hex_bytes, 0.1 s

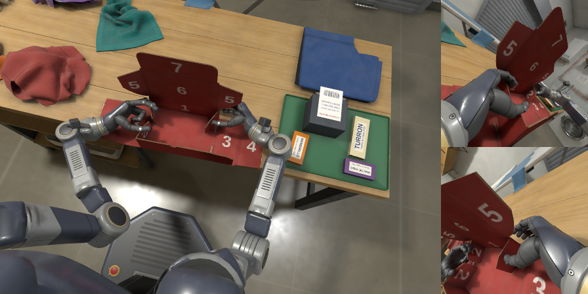R 25 775 382, -95 30 11, 14 9 99, 54, tips 15 12 124, 21 81 126, 4 81 126, -12 81 121, -27 83 109. L -184 757 344, 96 15 -25, -27 17 -95, 51, tips 30 -19 124, 24 -85 125, 10 -86 125, -10 -41 64, -21 -40 58. Base. Camera 1610, 4 95 32, 100 -5 0

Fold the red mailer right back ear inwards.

8107F880B7DC7FA7EE96C80F8767F48007C67F38007DE7F38007DE8008017DC8008008008008008008005D3800800800800800800800800800800800800800800800800800800
